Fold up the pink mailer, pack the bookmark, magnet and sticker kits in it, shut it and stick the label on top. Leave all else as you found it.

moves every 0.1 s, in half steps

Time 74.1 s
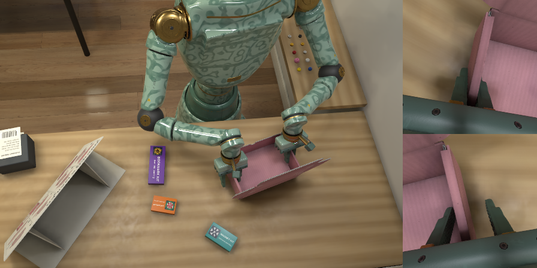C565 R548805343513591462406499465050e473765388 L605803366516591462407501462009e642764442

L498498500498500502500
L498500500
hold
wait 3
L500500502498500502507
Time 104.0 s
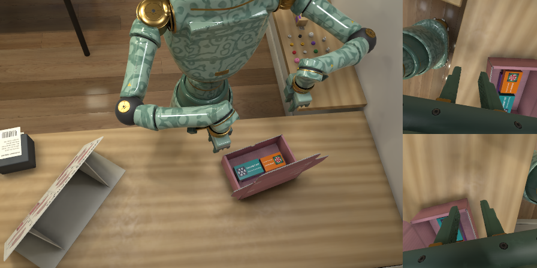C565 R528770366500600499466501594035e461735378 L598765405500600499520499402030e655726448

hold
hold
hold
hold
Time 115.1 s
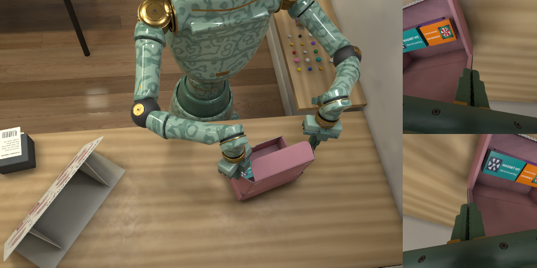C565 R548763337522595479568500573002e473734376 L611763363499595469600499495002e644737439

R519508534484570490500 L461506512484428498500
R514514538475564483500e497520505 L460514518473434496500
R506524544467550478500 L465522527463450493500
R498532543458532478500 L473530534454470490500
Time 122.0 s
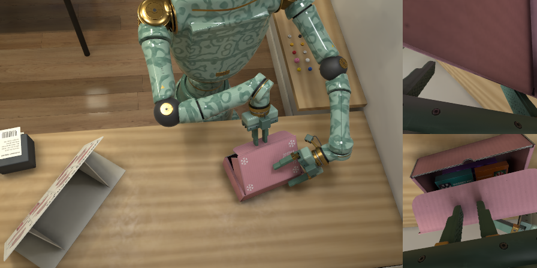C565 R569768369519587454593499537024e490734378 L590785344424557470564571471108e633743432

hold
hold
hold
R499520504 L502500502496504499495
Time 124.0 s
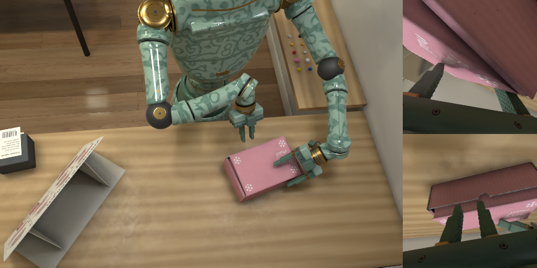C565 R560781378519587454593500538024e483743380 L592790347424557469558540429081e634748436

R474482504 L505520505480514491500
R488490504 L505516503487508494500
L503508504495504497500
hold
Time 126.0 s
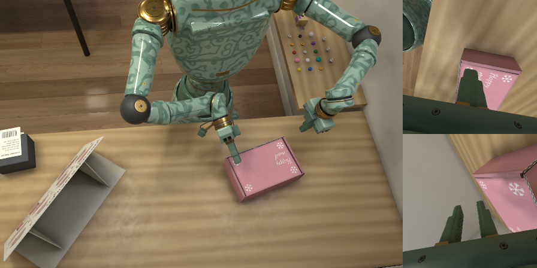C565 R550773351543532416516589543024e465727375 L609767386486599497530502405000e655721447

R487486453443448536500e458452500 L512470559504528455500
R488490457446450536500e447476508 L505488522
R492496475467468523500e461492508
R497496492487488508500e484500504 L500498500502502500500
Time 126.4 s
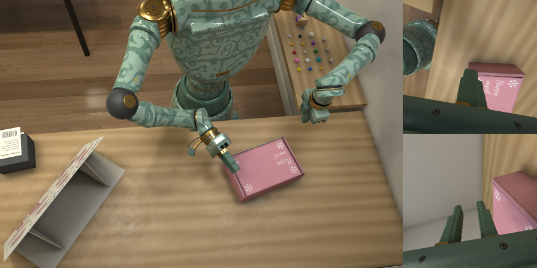C565 R548771343561518423489598514024e457720376 L610765391500600499522499403000e656715447

hold
hold
hold
hold
L498500500
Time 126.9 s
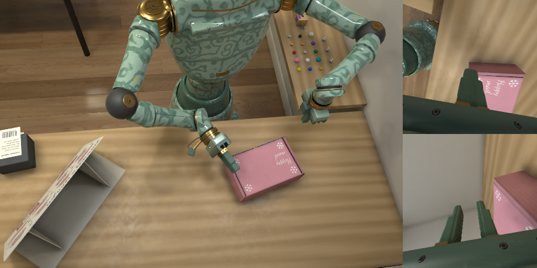C565 R548771344561517423489598513024e456720376 L610765391500600500522500402000e655715446

hold
L498500500
hold
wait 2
B499499499
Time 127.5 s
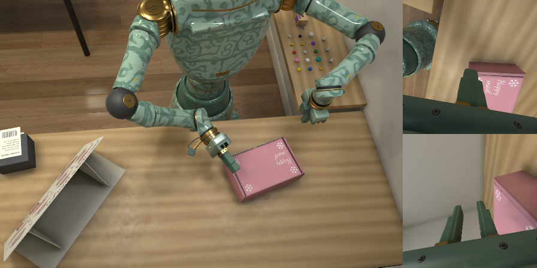C565 R548771344561517423489598513024e456720376 L610765390500600500522500402000e655715446

B495495498
B489490496
R496498503 B483485494
B477480491
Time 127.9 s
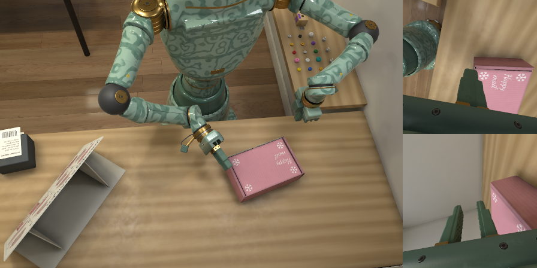C565 R540771347560517422489598514024e450720380 L602765393500600500520500402000e650715448

B472476489
B468472487
B464469486
B461466485
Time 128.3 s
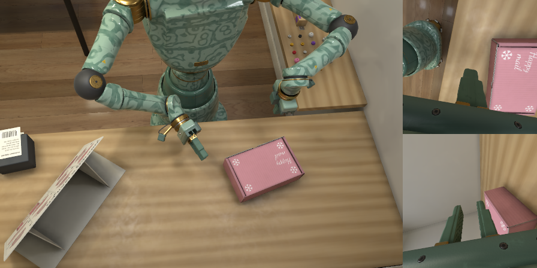C565 R518771356557517420490598514024e431720392 L582765400500600500517500401000e633715452

B459464485
B458463484
B458463483
B458464484
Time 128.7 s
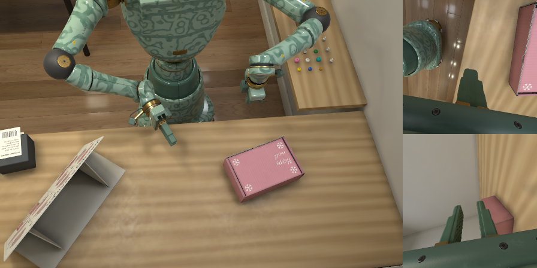C565 R491771369553517417490598515024e406720409 L557765409500600500512500401000e611715459

B459465485
B462467485
B465470486
B469473488
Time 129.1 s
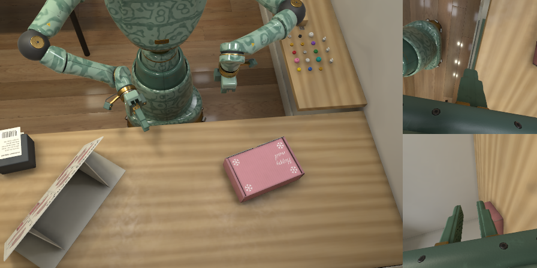C565 R468771382550517415491598515024e384720425 L536765419500600500507500400000e591715467

B474477490
B479481492
B484486494
B490491496
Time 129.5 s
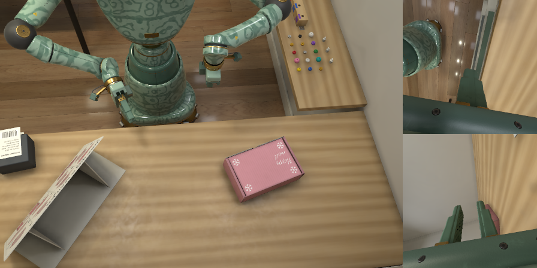C565 R456771389548517414492598515024e372720435 L525765425500600500505500400000e580715472

hold
B499495498
B500488495
B500479492
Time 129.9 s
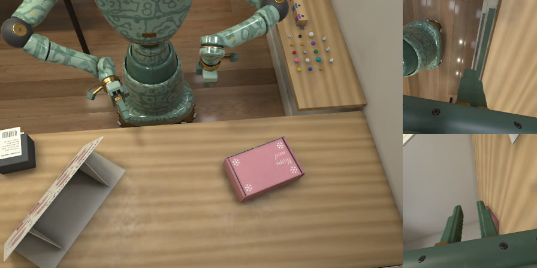C565 R452771389547518413491598515024e368720437 L521765424499600500504500400000e576715471

B499471488
B498463485
B498457482
B498451480
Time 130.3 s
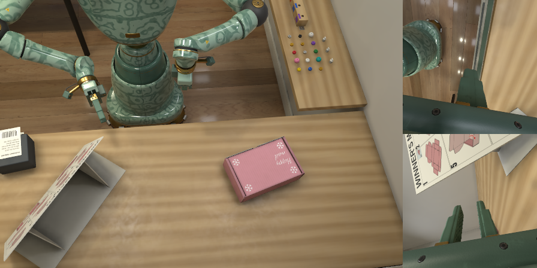C565 R428771388543517411492598516024e349720439 L499765419500600500499500400000e558715465

B497446478
B497443477
B497441476
B497440476
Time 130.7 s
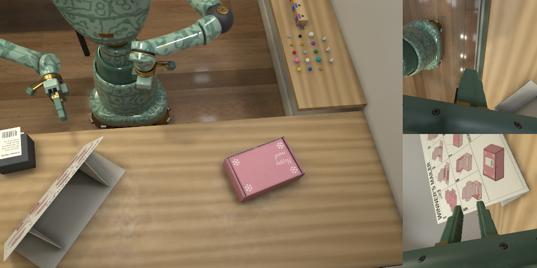C565 R393771388536517408493598516024e319720445 L466765415500600500493500400000e529715456

B497440476
B497443477
B497446478
B498450480
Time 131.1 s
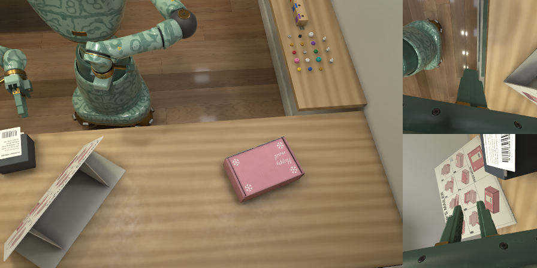C565 R363771390531517406494598516024e288720453 L437765413500600500487500401000e499715449

B498455482
B498462484
B499470487
B499478491
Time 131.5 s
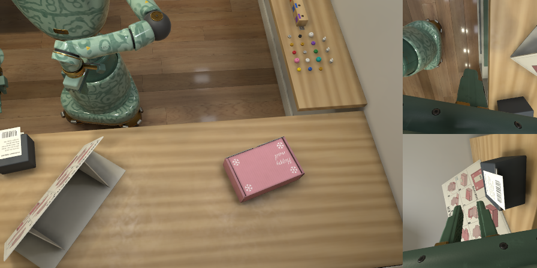C565 R338771394526517405495598517024e268720459 L413765412500600500481500402000e479715445

B499487495
B500495498
hold
hold
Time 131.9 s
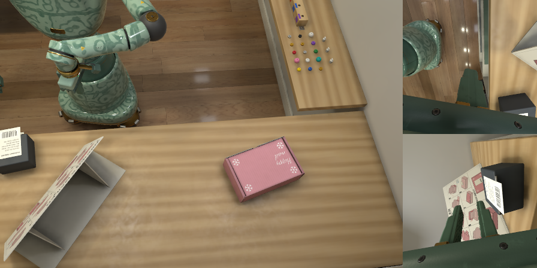C565 R336771394525517405495598517024e264720460 L411765412500600500481500402000e474715445

hold
hold
R514530496496500499504e512544498
R529562490493500497506e527576494
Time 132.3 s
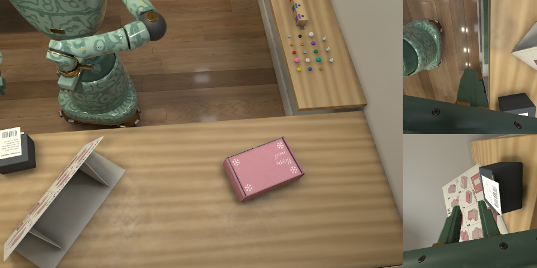C565 R337775393525516405496599515030e265723460 L411765412500600500481500402000e474715445

R532574485492500497500e541576488
R530564482492500499500
R525548476
R518532471498500498500
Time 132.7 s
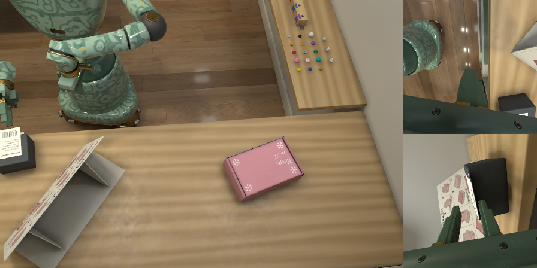C565 R343788388525511404497599511030e274737458 L411765412500600500481500402000e474715445

R513520466
R511512466
R507502477
hold
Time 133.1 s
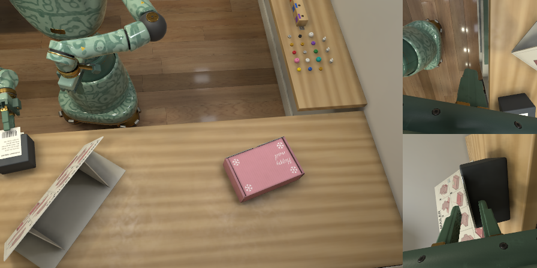C565 R345790382525510404498599510030e279739456 L411765412500600500481500402000e474715445

hold
R500500502500500500470
hold
hold
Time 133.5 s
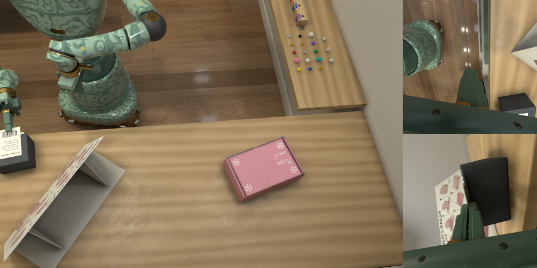C565 R345789382525510404498600510000e279739456 L411765412500600500481500402000e474715445

hold
hold
hold
R497488508500500502500
R496472517e484476500
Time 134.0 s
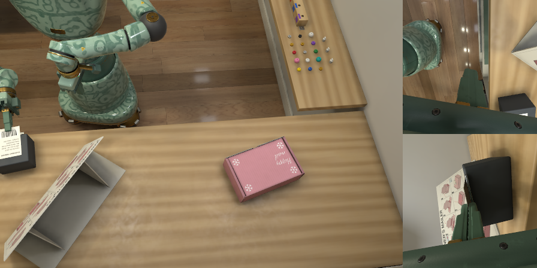C565 R345788383526510404498600509000e278739456 L411765412500600500481500402000e475715445

R493452525504500501500e472462502
R490440530506500501500e466454505
R489438536508500503500
R488444544508500503500
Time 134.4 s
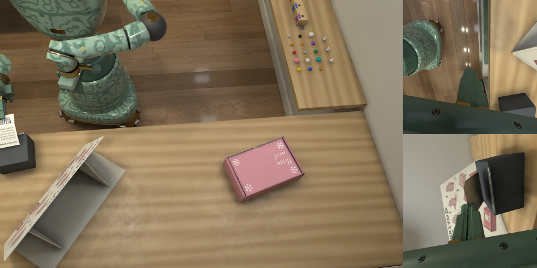C565 R343777389526514404496599513000e271729457 L411765412500600500481500402000e474715445

R484450561506500501500
R482460571e459482526
R487476550502500500500
hold
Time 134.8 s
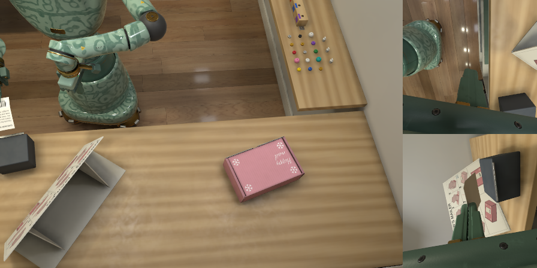C565 R340769401526518405496598517000e263725462 L411765412500600500481500402000e474715445

hold
hold
hold
B499503500
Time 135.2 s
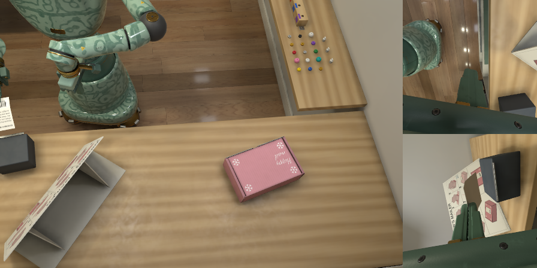C565 R340769401526518405496598517000e263725462 L411765412500600500481500402000e474715445

B498509500
B496516500
B494522500
B492528500
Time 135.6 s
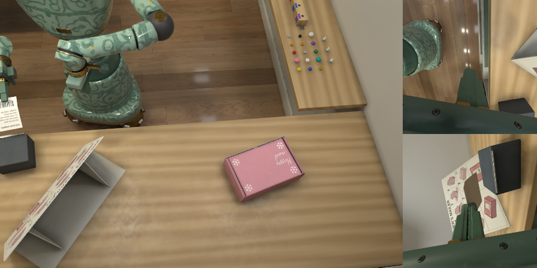C565 R347769402526518405496598517000e269725463 L418765413500600500481500402000e481715446

B491534500
B490539499
B489543499
B488547500
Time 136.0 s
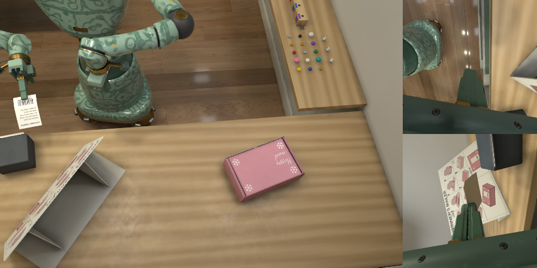C565 R365769405525518405496598517000e286725466 L435765416500600500481500402000e497715449

B487550500
B486552499
B485553499
B485553500
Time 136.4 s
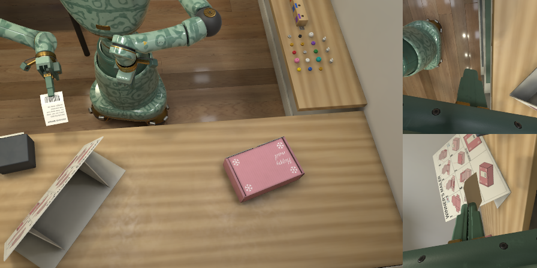C565 R387769409525518405496598517000e308725470 L458765420500600500481500402000e519715452

B486553500
B487552500
B487550499
B487547499
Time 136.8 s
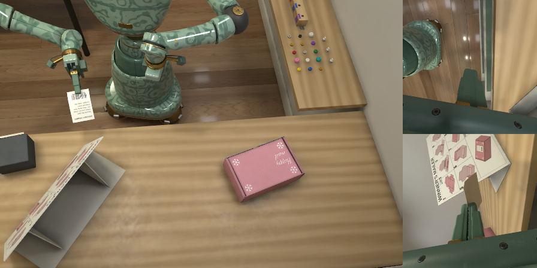C565 R410769413525518405496598517000e331725474 L481765424500600500480500402000e542715456

B488543500
B490539500
B491535500
R498500500 B492529500
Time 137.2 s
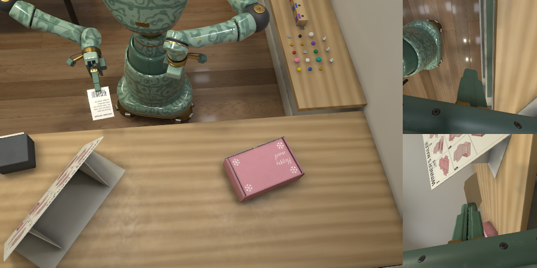C565 R426769416525518405496598517000e348725477 L497765427500600500480500402000e559715459

B494523500
B496517499
B497510499
hold
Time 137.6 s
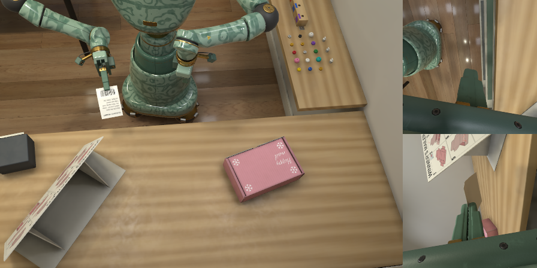C565 R432769417525518405496598517000e356725478 L503765428500600500480500402000e567715460

B501502501
B504504502
B507508504
B510511505
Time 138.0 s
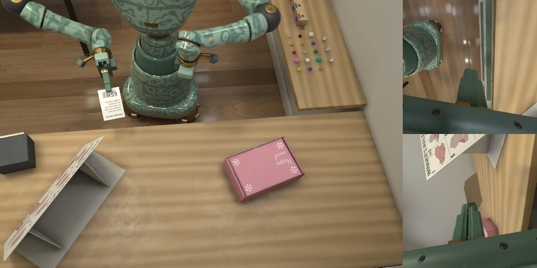C565 R435769415526518405496598517000e358725476 L506765426500600500481500402000e569715459

B512513506
B514515506
B516518508
B518521509
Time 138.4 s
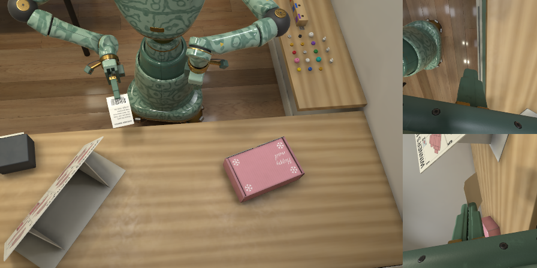C565 R443769409527517405496598517000e365725468 L513765421500600500483500401000e577715455

B520523510
B521525511
B523526512
B524528512
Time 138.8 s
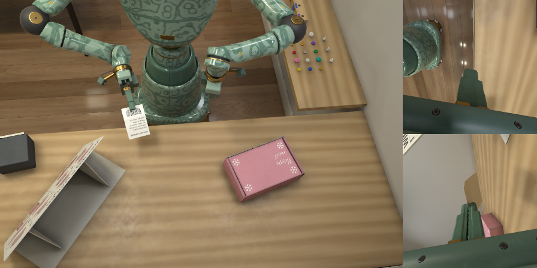C565 R459769396531518407495598517000e377725454 L529765411500600500486500401000e589715449

B526529512
B526530513
B527530514
B527531514
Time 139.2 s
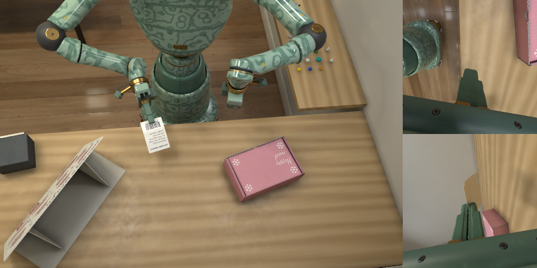C565 R477769384535518408494598517000e393725439 L546765401500600500490500400000e605715441

B527531513
B527531513
B526530513
B526529513
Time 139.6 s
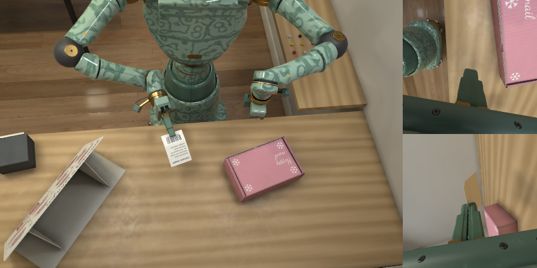C565 R496769372538518409494598516000e409725423 L564765392500600500494500400000e621715434

B525528512
B523527512
B522525511
B521523510
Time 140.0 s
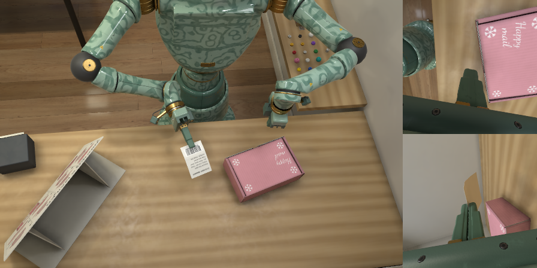C565 R510769363541518410493598516000e424725410 L578765386500600500497500400000e636715429

B519521509
B516519508
B514516507
B512514506
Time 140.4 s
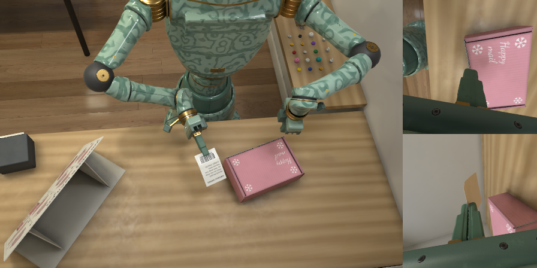C565 R523769356543518412493598516000e435725401 L591765380500600500500500400000e646715425

B510511505
B507508504
B505505503
hold
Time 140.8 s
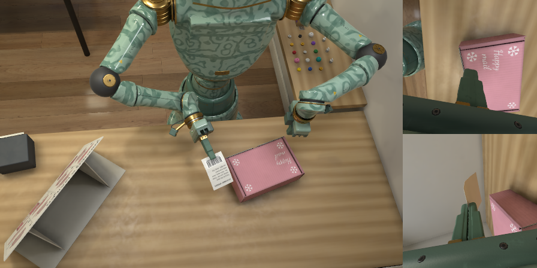C565 R528769353544518412492598516000e441725397 L595765378500600500501500400000e651715423

hold
hold
hold
hold
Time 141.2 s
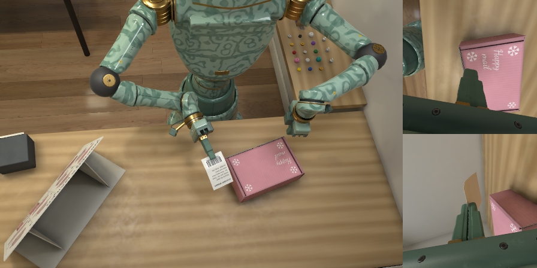C565 R528769353544518412492598516000e441725397 L595765378500600500501500400000e651715423

R554506511500502500500 L488506461489486508500
R606514523500506500500e603556469 L477510420480474513500
R631520530500506500500e629566472 L476516402474468518500
R631518530500506500500e631564485 L474514403472468518500
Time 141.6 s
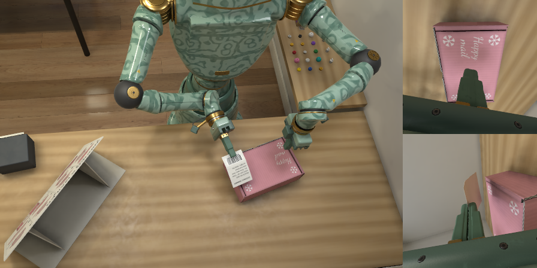C565 R549773357541518411493598516000e458734393 L591768362492599485520487403000e648719420

R628518530500506500500e631560500 L472512405472468518500
R619514530498506500500e623550513 L473510411474470516500
R575508520 L486506441483480510500
R527502508500500500500
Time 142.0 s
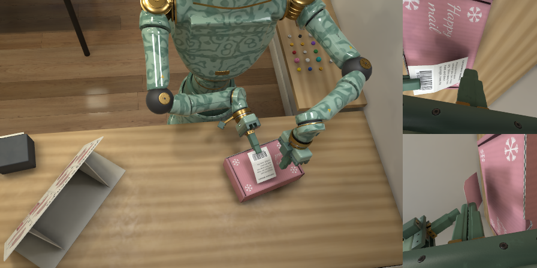C565 R569775362538517409493599516000e482744394 L587769347487594470538477410000e642724417

R500500502
hold
R500504500 L498500500
R500520502 L498502500
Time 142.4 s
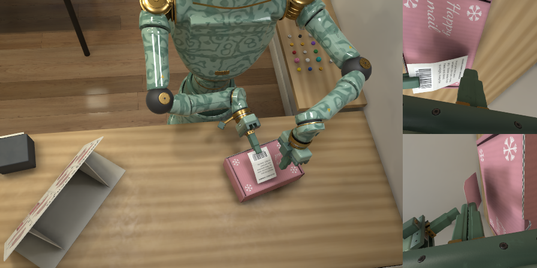C565 R569776362538517409493598516000e482744394 L587769347487594469538476410000e642725417

R500536502 L494506499
R499534504 L483516494
R499524504 L475526491
R499516504 L470532490
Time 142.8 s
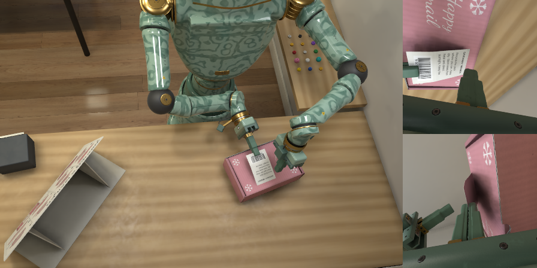C565 R569783362538517409493598516000e482748396 L583773345487594469537476410000e640726415

R499514504 L468532490
R497512505 L470532488
R499510504e502500500 L472534490
R498508502 L479536495
